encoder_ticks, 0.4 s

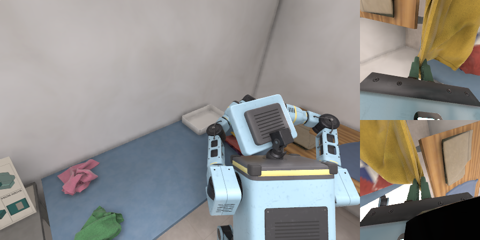R joints 152 27 -96 104 90 -109 41, 533 -172 157, 29 -40 -87, 43 -76 49, 7. L joints 130 -4 -64 57 71 -87 -92, 658 -94 163, 34 -32 -88, -42 79 -45, 7. Torso joints 255. Base. Camera -408 468 911, 82 -5 -57, -5 -100 2
3777,2360,957,3232,3071,809,2518,7,3530,2001,1324,2694,2855,1057,1005,7,255,0,0,2048

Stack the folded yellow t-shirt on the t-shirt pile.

3801,2305,928,3237,3092,807,2570,7,3492,2077,1341,2824,2857,1064,1042,6,254,0,0,2048
